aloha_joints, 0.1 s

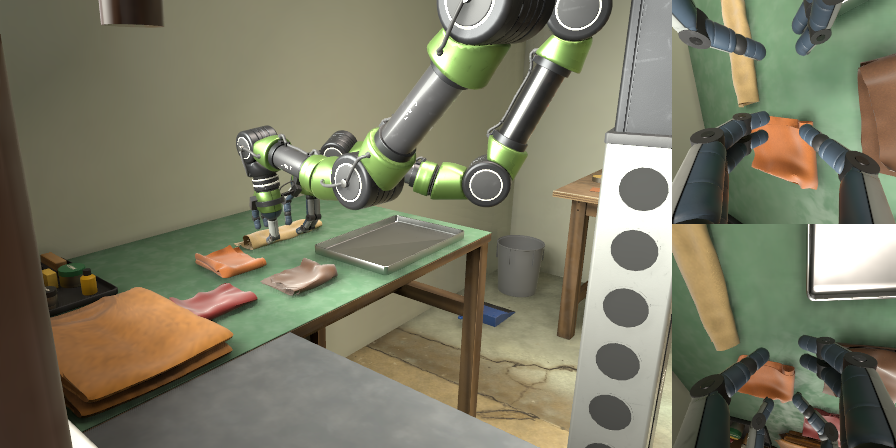R joints -16 17 88 -17 -53 -151, 670 -70 89, 26 10 -96, -96 13 -24, 32, tips 0 -25 146, 12 24 147, -12 24 146. L joints -14 34 65 6 -108 -16, 690 21 92, 42 -38 -82, -75 36 -55, 33, tips 0 26 145, 12 -24 146, -12 -24 147. Torso joints 602. Base. Camera -219 1036 534, 54 -78 -30, -82 -57 -1
[-0.245, 0.601, 1.135, 0.097, -1.879, -0.271, 0.26, 0.000, 0.026, 0.145, 0.012, -0.024, 0.146, -0.012, -0.024, 0.147, -0.284, 0.291, 1.538, -0.294, -0.917, -2.628, 0.25, 0.000, -0.025, 0.146, 0.012, 0.024, 0.147, -0.012, 0.024, 0.146, 0.602, 0.000, 0.000, 0.000]

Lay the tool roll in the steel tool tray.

[-0.247, 0.594, 1.153, 0.096, -1.888, -0.269, 0.26, 0.000, 0.025, 0.145, 0.012, -0.024, 0.146, -0.012, -0.025, 0.147, -0.284, 0.285, 1.551, -0.293, -0.921, -2.630, 0.26, 0.000, -0.025, 0.146, 0.012, 0.024, 0.147, -0.012, 0.025, 0.147, 0.602, 0.039, 0.001, -0.082]
